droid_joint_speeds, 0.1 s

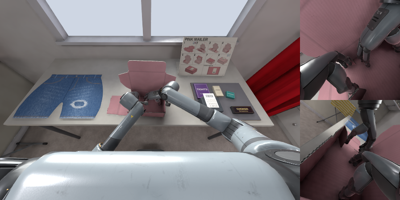R joints 26 34 -51 100 57 -53 -30, 492 -19 17, 5 1 -100, 21 98 2, 89, tips 17 -6 123, 28 98 125, 6 100 124, -17 99 121. L joints -4 12 -36 110 -16 -73 43, 479 96 48, -1 -1 -100, -100 -6 1, 64, tips 17 -9 124, 27 -88 125, 6 -90 125, -17 -92 121. Torso joints 668. Base. Camera 115 -1 668, 53 0 -85, 0 -100 0

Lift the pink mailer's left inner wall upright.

[0.00, 0.00, 0.00, -0.01, 0.00, 0.00, 0.00, 0.23, 0.000, 0.000, 0.000, 0.000, 0.000, 0.000, 0.000, 0.000, 0.000, 0.000, 0.000, 0.000, -0.05, 0.10, 0.16, 0.11, 0.21, 0.06, -0.11, 0.30, 0.000, 0.000, 0.000, 0.000, 0.000, 0.000, 0.000, 0.014, 0.000, -0.004, 0.023, 0.000, 0.000, 0.000, 0.000, 0.00]
